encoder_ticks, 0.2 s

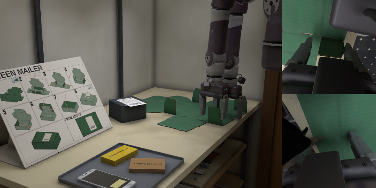R joints -14 49 49 80 3 4 -79, 364 -111 16, -2 0 -100, 100 1 -2, 94. L joints -30 55 31 88 1 7 -60, 368 9 42, 0 0 -100, -100 -1 0, 80. Torso joints 877. Base. Camera -278 1191 455, 63 -74 -24, -76 -65 0
1885,2607,2604,2954,2084,2089,1146,94,1705,2671,2398,3046,2054,2128,1370,80,877,0,0,2048

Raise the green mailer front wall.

1889,2629,2602,2934,2100,2108,1125,94,1712,2667,2388,3039,2053,2148,1364,80,877,0,0,2048
